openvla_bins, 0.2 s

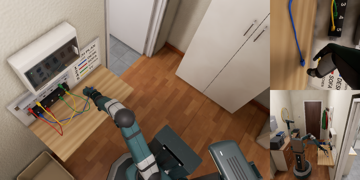R -311 -5 1467, 8 -31 95, -97 -22 0, 20, tips 16 22 124, 15 71 126, 6 43 74. Base. Camera 1373, 11 -48 -87

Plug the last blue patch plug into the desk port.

120 129 146 128 128 128 53 128 128 128 128 128 128 128 128 128 128 128 128
